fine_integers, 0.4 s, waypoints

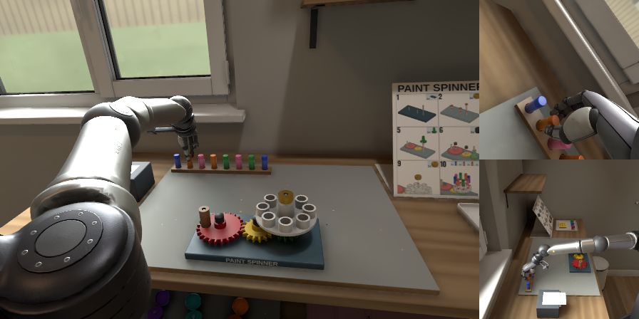R 703 -320 65, 0 -1 -100, 96 -29 0, 14, tips 12 25 105, 20 51 106, 5 51 105, -8 34 56. Base. Camera -146 -245 435, 87 -25 -43, -30 -95 -6
70313,-32011,6465,25215,18679,-70,1377,1208,2471,10498,2023,5139,10571,511,5076,10520,-841,3395,5574,0,0,0

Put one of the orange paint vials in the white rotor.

70317,-32016,6447,25216,18680,-71,0,1306,3330,10286,1923,4647,10417,513,4986,10442,-841,3395,5374,0,-2,0
